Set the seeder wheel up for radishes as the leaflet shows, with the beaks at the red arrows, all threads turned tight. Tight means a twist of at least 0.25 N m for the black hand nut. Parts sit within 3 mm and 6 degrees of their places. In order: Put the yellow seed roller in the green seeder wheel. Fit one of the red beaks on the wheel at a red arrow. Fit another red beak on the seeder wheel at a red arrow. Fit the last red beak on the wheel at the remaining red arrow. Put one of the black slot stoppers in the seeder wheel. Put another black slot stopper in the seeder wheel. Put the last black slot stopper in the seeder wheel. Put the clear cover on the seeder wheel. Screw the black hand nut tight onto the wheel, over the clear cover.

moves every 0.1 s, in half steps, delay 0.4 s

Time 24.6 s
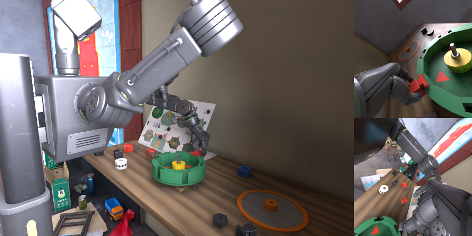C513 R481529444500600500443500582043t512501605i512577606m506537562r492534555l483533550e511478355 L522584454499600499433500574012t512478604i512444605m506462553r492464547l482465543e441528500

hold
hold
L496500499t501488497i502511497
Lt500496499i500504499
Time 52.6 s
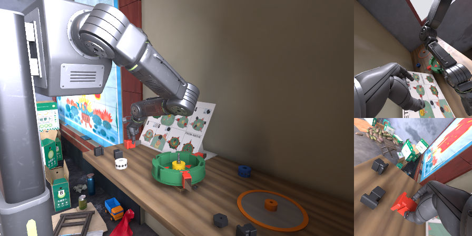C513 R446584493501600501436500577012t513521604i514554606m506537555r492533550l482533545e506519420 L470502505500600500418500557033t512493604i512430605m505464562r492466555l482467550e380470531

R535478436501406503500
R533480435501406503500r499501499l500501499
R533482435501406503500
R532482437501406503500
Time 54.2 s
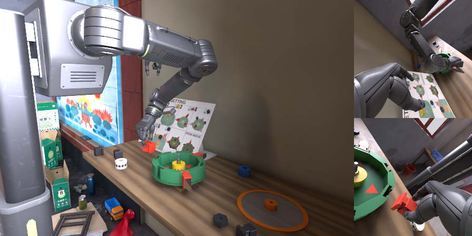C513 R470572450496600502458500409012t513521604i514555606m506538553r491535547l482535543e517487424 L470502505500600500418500557033t512493604i512430605m505464562r492466555l482467550e380470531

R503504493
hold
hold
hold
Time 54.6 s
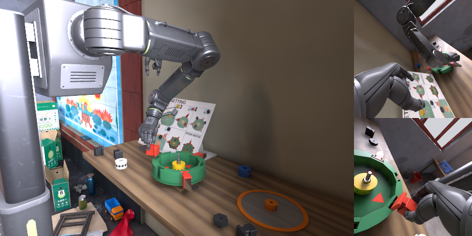C513 R473573444496600501468500405012t513521604i514554606m506538553r491535547l482535543e517484424 L470502505500600500418500557033t512493604i512430605m505464562r492466555l482467550e380470531

R499500497500502500500
R500500496500504500500
R500502496
R500502496
R499506497
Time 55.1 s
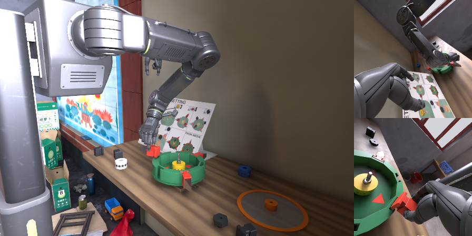C513 R473573443496600501469500405012t514521604i514554606m506538553r491536547l482535542e517484424 L470502505500600500418500557033t512493604i512430605m505464562r492466555l482467550e380470531

R499510497
R499514497
R499516497
R499522497
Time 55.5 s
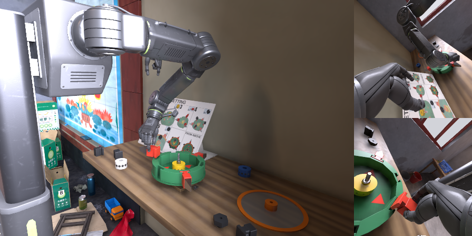C513 R473574443496600501467499406012t514521604i514554606m506538553r491536547l482535542e517484423 L470502505500600500418500557033t512493604i512430605m505464562r492466555l482467550e380470531

R501530498
R501538496499500497500
R503540497498500495500
R504538495498500495500
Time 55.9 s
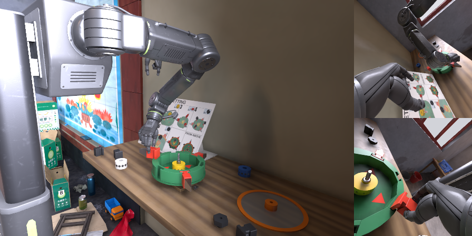C513 R473576443496600501467499406012t513521604i514555606m506538553r491536547l482535542e517486424 L470502505500600500418500557033t512493604i512430605m505464562r492466555l482467550e380470531

R501534496
R500530496500500496500e494528500
Re498528495
R501518498t501516495i502483494
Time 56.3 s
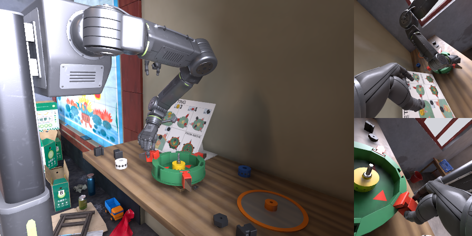C513 R473581443497600500467499406012t513521604i513554606m506538553r491536547l482535542e515490425 L470502505500600500418500557033t512493604i512430605m505464562r492466555l482467550e380470531

hold
hold
hold
R503500499
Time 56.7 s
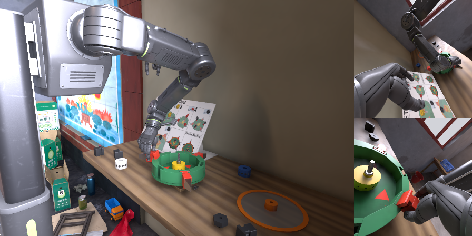C513 R473583443499600500467499406013t513521604i514554605m506538552r491536547l482535542e515493425 L469502505500600500418500557033t512493604i512430605m505464562r492466555l482467550e380470531

R503484499
R501468498
R501452498
R499446497
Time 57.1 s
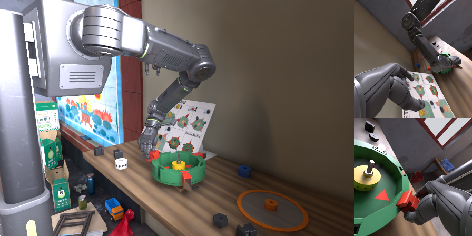C513 R473583443499600500467499406013t513520604i513553605m506538552r491536547l482535542e515493424 L470502505500600500418500557033t512493604i512430605m505464562r492466555l482467550e380470531

R499450497
R499464497e505474498
R499478497
hold
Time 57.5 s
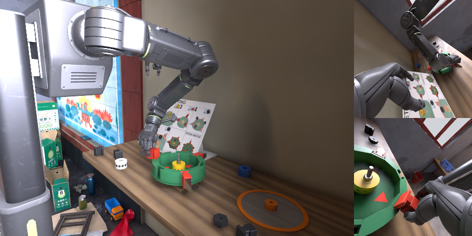C513 R473577443499600500467500406013t513520604i513553605m506538553r491536547l482535542e517489423 L470502505500600500418500557033t512493604i512430605m505464562r492466555l482467550e380470531

hold
hold
hold
R501506496503500510500
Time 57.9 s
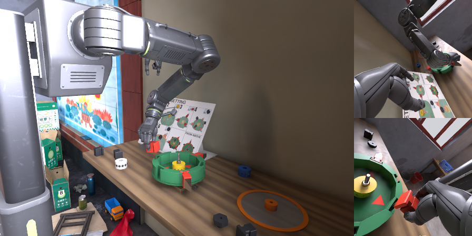C513 R473573443499600500467499406013t513520604i513553605m506538553r491536547l482535542e518486423 L470502505500600500418500557033t512493604i512430605m505464562r492466555l482467550e380470531

R504512495506500519500
R504518495507500526500
R505520493507498528500
R504518495505498521500
R501512496
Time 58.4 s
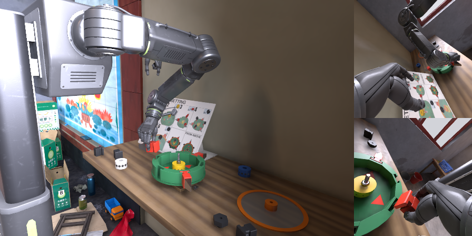C513 R473574443495600501467499406013t513520604i513553605m506538553r491536547l482535542e519487421 L470502505500600500418500557033t512493604i512430605m505464562r492466555l482467550e380470531

R499510497
R498510499
R499516497
R499520497
